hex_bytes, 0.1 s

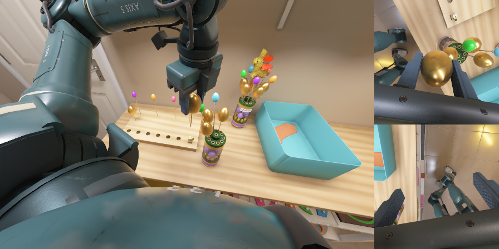R 530 115 -5, 0 100 -1, 15 -1 -99, 110. L 14 200 267, -2 98 17, 73 -10 68, 44. Base. Head 37 46. Camera 600, 0 72 70, 100 0 0

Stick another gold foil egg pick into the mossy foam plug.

80080080080080080000070E8238357EE81F7FFA5B800800800800800
